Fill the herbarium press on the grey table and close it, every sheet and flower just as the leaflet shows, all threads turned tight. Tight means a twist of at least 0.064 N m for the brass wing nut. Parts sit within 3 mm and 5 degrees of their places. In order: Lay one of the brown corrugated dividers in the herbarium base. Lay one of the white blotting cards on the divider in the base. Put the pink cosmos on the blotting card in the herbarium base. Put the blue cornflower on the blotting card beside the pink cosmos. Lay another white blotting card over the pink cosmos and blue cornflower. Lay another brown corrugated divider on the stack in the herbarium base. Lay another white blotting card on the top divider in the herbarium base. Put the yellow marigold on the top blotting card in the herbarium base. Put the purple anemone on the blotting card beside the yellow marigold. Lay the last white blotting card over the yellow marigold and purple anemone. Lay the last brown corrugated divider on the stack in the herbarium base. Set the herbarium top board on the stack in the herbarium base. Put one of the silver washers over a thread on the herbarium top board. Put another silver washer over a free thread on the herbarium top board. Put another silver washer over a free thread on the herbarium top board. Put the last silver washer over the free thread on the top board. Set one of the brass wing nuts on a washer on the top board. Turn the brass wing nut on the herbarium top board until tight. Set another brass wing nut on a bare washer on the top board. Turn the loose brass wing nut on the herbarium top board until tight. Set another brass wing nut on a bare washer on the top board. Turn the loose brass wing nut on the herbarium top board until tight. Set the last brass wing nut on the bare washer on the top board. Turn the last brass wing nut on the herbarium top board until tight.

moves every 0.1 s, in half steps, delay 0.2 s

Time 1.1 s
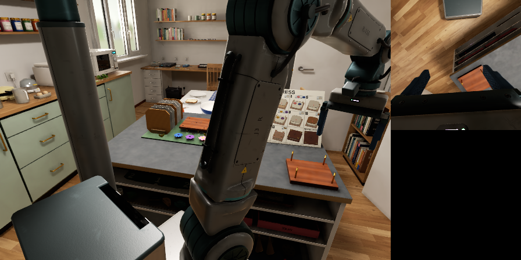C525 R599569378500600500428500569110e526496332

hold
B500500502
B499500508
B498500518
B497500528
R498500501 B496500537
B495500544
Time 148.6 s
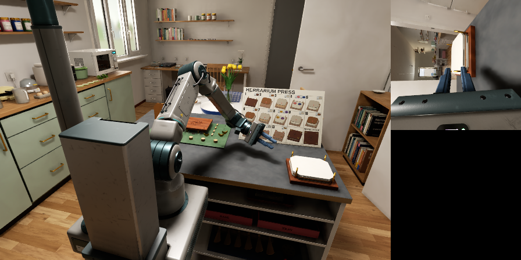C525 R585619468564532430454589499020e499540467

R412504570502494582500
R412504570506492581500
R412504572508490580500
R412502572512488579500
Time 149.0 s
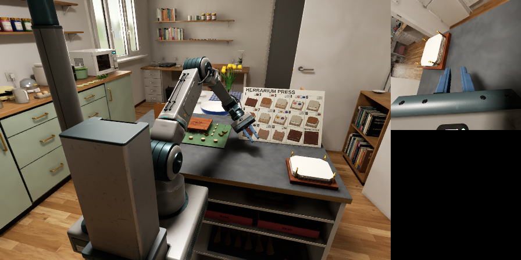C525 R567620482538560429414550496020e504536463

R409502572515486579500
R409500572517486578500
R410500574521484577500
R411498575530482573500
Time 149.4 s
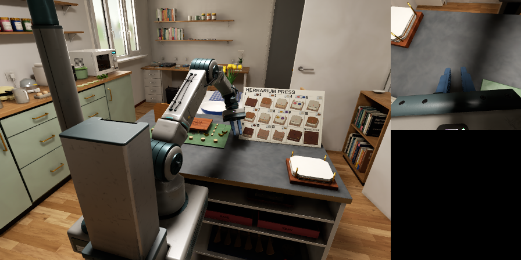C525 R548620497506578437401498489020e511540462

R411498575539480568500
R411496578546480563500
R412496580550480560500
R412494580554480557500
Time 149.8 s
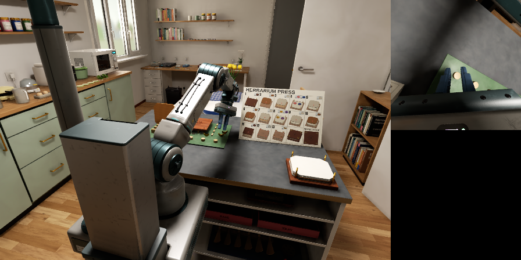C525 R532619511476584451413460473020e515543462

R412492580555480556500
R414492578558482554500
R414492578559482551500
R414488578564484547500
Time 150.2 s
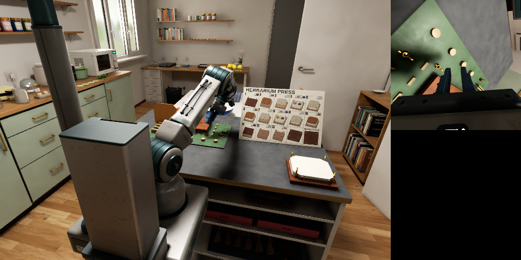C525 R512618529444580479443444439020e522547460

R415488580568488543500
R418488580572492538500
R421488578573496533500
R432490569564500524500
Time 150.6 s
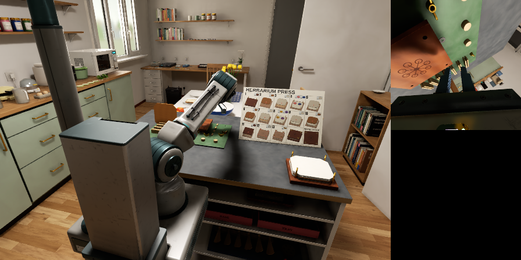C525 R494615545422562504467464412020e528553460

R448490554551502517500
R473494531530504510500
hold
R500502500503502500500
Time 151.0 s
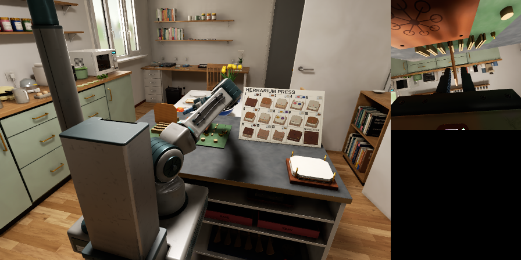C525 R481613557413544524472498404020e531560460

hold
hold
hold
hold
